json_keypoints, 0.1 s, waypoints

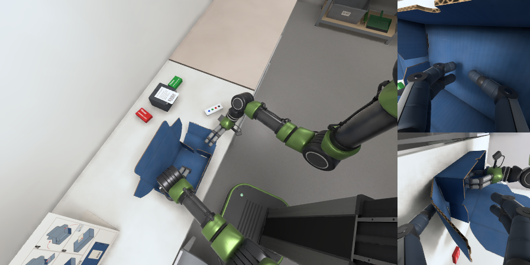R 440 -175 91, 31 87 -38, 1 40 92, 92, tips 0 -56 146, 12 54 147, -12 53 147. L 492 5 25, 0 -56 -83, 0 83 -56, 20, tips 0 16 144, 12 -21 147, -12 -21 146. Base. Camera 323 132 903, 21 -37 -91, -90 -43 -4
{"right": {"points": [402.7, -279.5, 136.5, 439.5, -197.6, 39.1, 440.2, -152.6, 142.2], "thumb": [0.0, -56.0, 145.8], "index": [11.5, 53.5, 147.0], "middle": [-11.5, 53.5, 147.0]}, "left": {"points": [491.1, 72.2, 124.7, 491.6, 21.7, 13.9, 491.7, -11.7, 36.5], "thumb": [0.0, 16.4, 143.9], "index": [11.5, -21.1, 146.8], "middle": [-11.5, -20.9, 146.4]}, "base": [0.0, 0.0, 0.000]}

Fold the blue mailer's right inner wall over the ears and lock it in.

{"right": {"points": [387.5, -264.1, 141.8, 438.0, -178.7, 54.2, 438.8, -143.5, 160.2], "thumb": [0.0, -55.4, 145.1], "index": [11.5, 53.5, 146.8], "middle": [-11.5, 53.5, 146.9]}, "left": {"points": [489.9, 72.3, 117.5, 489.8, 33.5, -1.0, 490.1, -22.6, 36.7], "thumb": [0.0, 44.2, 148.8], "index": [11.5, -21.7, 146.8], "middle": [-11.5, -20.2, 146.2]}, "base": [0.0, 0.2, 0.001]}
